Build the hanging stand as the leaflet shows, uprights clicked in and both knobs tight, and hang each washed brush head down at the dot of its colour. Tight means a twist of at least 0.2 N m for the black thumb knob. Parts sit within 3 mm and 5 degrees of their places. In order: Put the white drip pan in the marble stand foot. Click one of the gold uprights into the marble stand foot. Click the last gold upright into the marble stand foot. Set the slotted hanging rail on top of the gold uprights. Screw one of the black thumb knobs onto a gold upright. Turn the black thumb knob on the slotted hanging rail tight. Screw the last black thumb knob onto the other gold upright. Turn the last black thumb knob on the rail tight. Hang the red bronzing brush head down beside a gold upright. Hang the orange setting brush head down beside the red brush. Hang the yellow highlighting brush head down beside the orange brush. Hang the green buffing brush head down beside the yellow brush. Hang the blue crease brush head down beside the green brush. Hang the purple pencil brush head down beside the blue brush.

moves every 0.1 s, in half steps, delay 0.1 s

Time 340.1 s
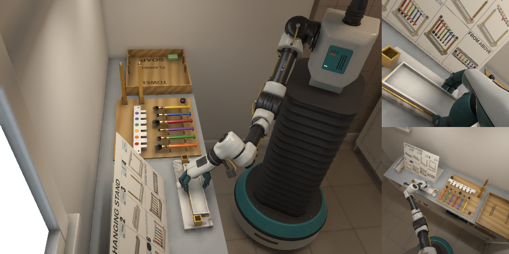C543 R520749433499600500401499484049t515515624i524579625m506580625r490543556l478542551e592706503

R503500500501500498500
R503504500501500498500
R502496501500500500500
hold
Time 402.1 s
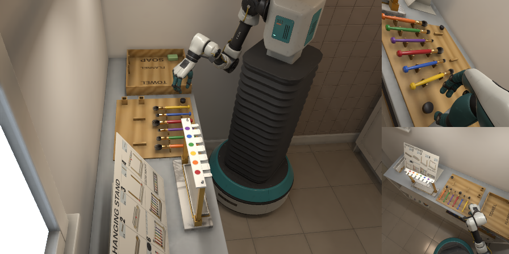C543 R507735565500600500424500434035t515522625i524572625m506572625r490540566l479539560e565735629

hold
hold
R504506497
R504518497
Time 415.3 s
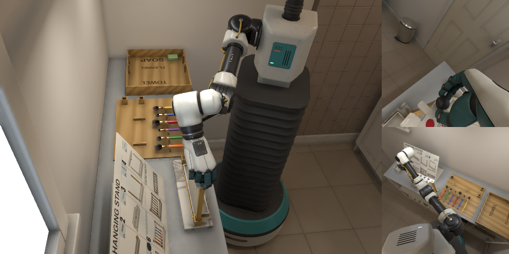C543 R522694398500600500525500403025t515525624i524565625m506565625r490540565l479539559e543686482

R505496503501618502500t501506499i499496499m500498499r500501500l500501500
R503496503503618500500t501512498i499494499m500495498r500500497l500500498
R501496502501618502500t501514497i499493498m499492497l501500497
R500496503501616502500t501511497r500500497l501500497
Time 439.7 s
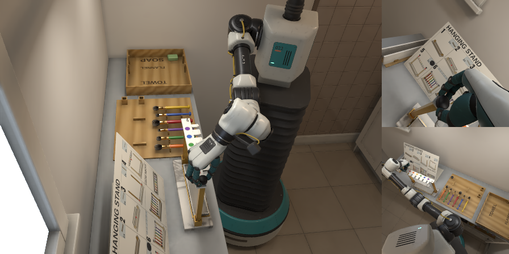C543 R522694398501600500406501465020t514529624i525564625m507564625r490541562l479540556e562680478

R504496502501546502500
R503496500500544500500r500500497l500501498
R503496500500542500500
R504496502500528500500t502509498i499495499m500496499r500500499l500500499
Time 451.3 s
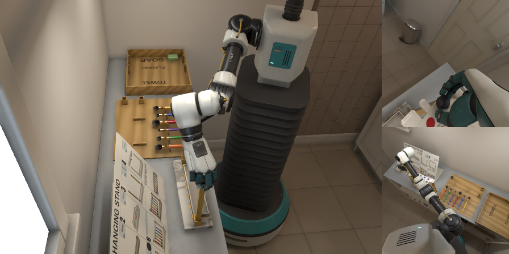C543 R522694398500600500545500410027t515526624i524567625m506568626r490540566l479539560e539682482

hold
R501496502501546502500t500505500i500495500m500495500
R503496503501594502500
R505498503500610500500t500505500i500501500m500494500
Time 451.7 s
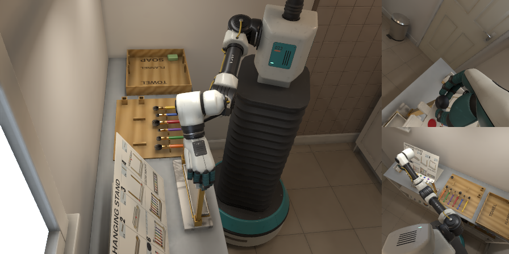C543 R522694398500600501512501401023t514528625i524566626m506565626r490540566l479539560e545687482

R504498502500612500500t501503499i500498499m500498499
R504498502501612502500t502508498i499495499m500496498r500500499l500500499
R504498502501614502500t503513496i499492498m500494497r500500497l500500497
R504496502503610503500t503514496i499492498m500493497
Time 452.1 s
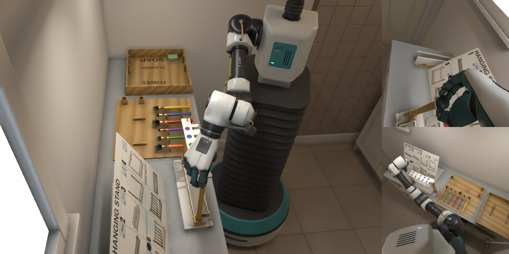C543 R522694399502600500434501425021t514529624i524565625m506564626r491540565l479539558e559688481

R504496502503602503500t503515496i499492498m500492497r500500497
R504496502500584503500t503514496r500500497l501501498
R504496502500560503500l501501498
R504496502501546502500r499500497l501501498
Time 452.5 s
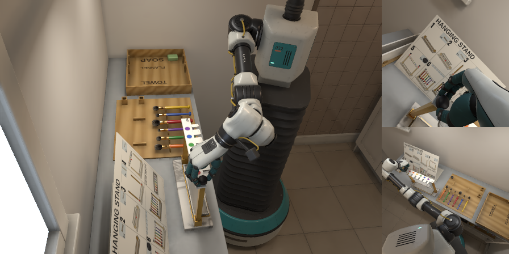C543 R522695398501600500403501477020t514529624i524565625m506564625r491540561l479540555e562677477

R503496500501542502500r499500497l500500498
R503496500500542500500
R503496500500522500500t501507498i499496499m500496499r500500499
R503496503500488500500t501500500i500501500m500499500r500500502l501500501
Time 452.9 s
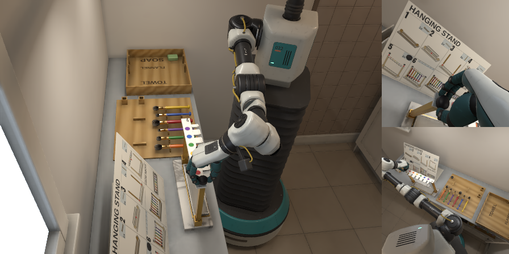C543 R522695398500600501400500503021t514529624i524565625m506564625r490540559l479540553e562664475

R503496503500464500500t500498500i500502500m500502500
R503496503500456500500t500498500i500503500m500503500r500500501
R503496503500458500500
R503496503500448500500i500501500
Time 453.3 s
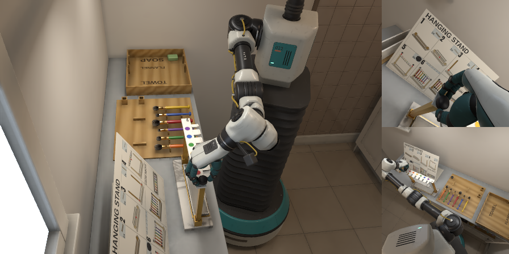C543 R522694398500600501403501474026t515526624i524568625m506567626r490540560l479540555e562677477

R503498503499424498500r500500501l500500501
R503498503499402498500r500500502l500500502
R500496503500394500500
R501496502500390500500
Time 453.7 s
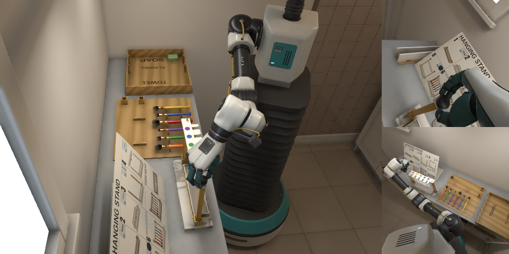C543 R522694399501600501441501420026t515526624i524568625m506567626r490540562l479540556e558688481

R501496502500388500500
R501496502499386498500r500500502l500499501
R501496502499388498500
R503496503499402498500r500500502l500499502
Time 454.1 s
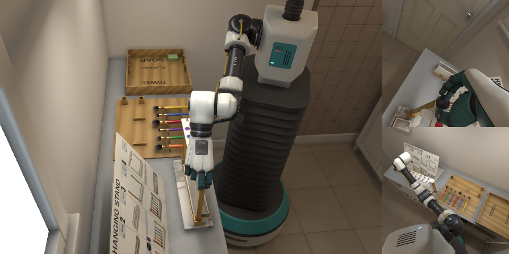C543 R522695398499600501521501402026t515526624i524568625m506567626r490540564l479539557e544686482

R503494503499444498500r500500502
Rl500500502
R505496503500498497500
Rr500500501
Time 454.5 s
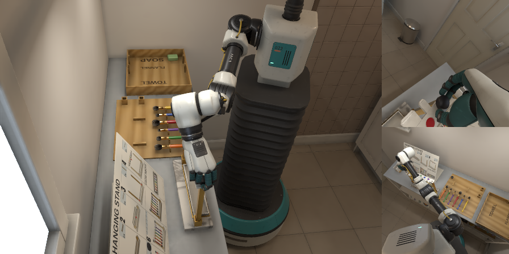C543 R522694398500600500544500410026t514526624i524568625m506567626r490540565l478539559e539682482

Rt501500500
Rt501505500i500494500m500494500
R501496502
Rt500501500i499494500m500499499
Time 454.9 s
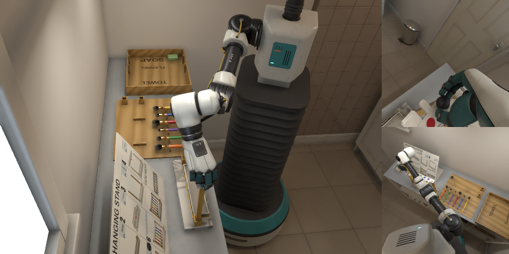C543 R522694398501600500544500410023t515527625i524565626m506565626r490540566l478539560e539682482

Rt501510497i499495498m500494497r500500499
Rt502526491i498488496m499487494r500500497l501500498
Rt504535485i497484493m499482492
R501496502500502500500t503529489i497486495m499485494r500500497l501501497
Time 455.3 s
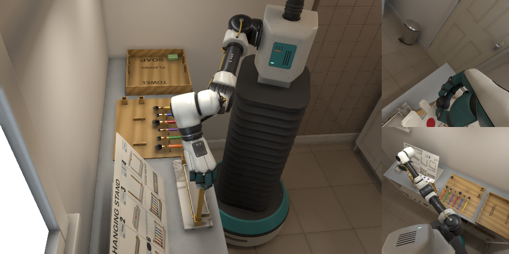C543 R522694399501600500544500410019t515530624i524563625m506564625r490540564l479539558e539682482

R501496502501510502500m500485494r500500497
R503496500500524503500t503529489i498485495m500485494r500500497l501500498
R503496500498540501500t503531487i498484494m500484493r500500497l500500498
R503496503500552500500t503533486i497483494m499483493r500500497l500500498
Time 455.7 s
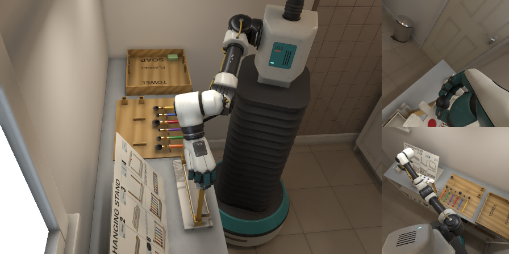C543 R522694398500600500528500404019t515529624i525563625m507564625r490540561l479540555e542686482

R503496503501558502500t503534485m499482492l500500498
R504496502501558502500t504535484i496483493r500501498l500501498
R503496500501560502500i497482493l500501498
R503496500501558502500t504536483i497481493m498481491r499501498l500501498
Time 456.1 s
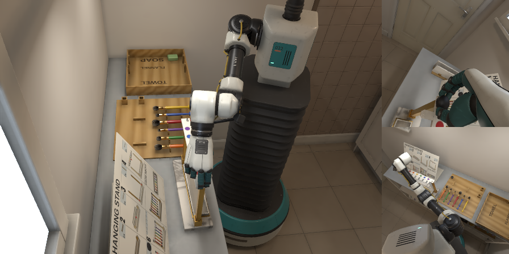C543 R522694398501600501484501401019t515529624i524563625m507564625r491541558l479541553e550689482

R503496503500558503500t504538481i497480492m498480490r499501499
R503496503498558501500t504539481l500501499
R501496502500558500500r500502499
R501496502501558502500
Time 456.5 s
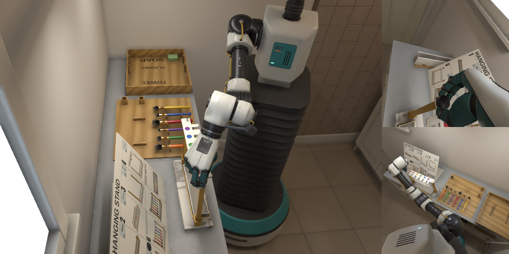C543 R522694398501600500444500417018t515530624i524563625m506564625r490542557l478542551e558689481

R501496502501558502500
R501496502501560502500
R501496502501558502500
R503496503500554500500
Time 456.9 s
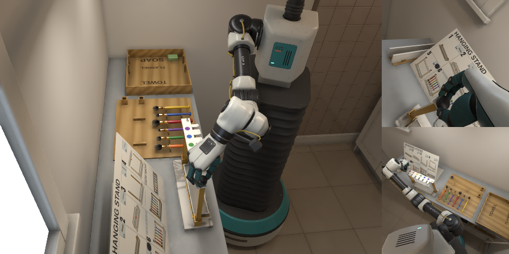C543 R522695398500600501414500449018t512530624i524563625m506564625r490543556l478542551e562683479

R501496504500540500500
R501496504500526500500t509539481m499479490
R501496504500520500500
R501496504500520500500
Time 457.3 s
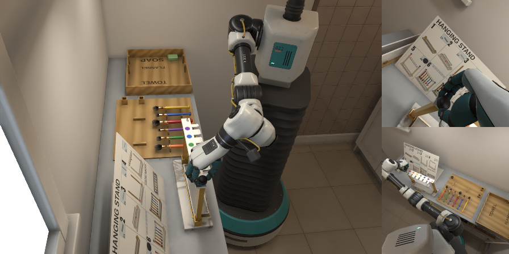C543 R522695398500600500404500471018t511530624i524562625m504564626r490543556l478542551e562678477

R500496506500520500500t511539481
R500496506500514500500t506526490i497488496m501486494
R500496506500496500500t502506498i499497499m501497499
R501496504502480499500t500499500i500501500m500502500
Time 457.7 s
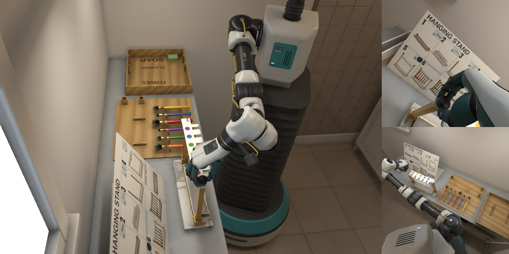C543 R522694398500600500403500478019t512529624i524563625m504564626r490543556l478542551e562676477

R501496504502474499500t500497500i500503500m499504500
R501496504500472500500t500497500i500503500m499504500
R503498503500472500500
R504498502500472500500m500501500
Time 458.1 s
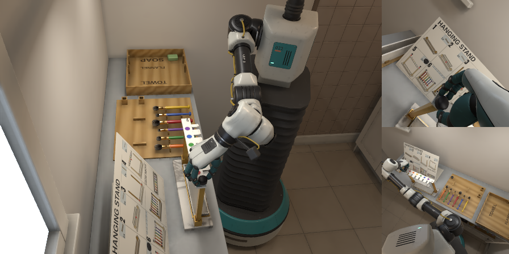C543 R522694399500600500409500459027t512526624i525566625m504568626r490543556l478542551e562681478

R506498500500466500500t501499500m501499500r500499502l500499502
R504498502500442500500t502500500m502499500r500499504l500498503
R501498502500418500500i499501500l500499502
R500496503499406498500t502501501r500497504l501498503
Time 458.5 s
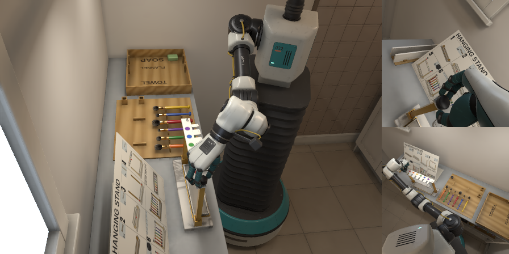C543 R522695398500600501434501425027t513525624i524567625m505568626r490542559l478540554e559688481

R501496502499402498500m501500500r500499505l501498503
R501496502500400500500l501498503
R504496502500402500500r500501503l500500502
R504494502500402497500r500500502l500500502
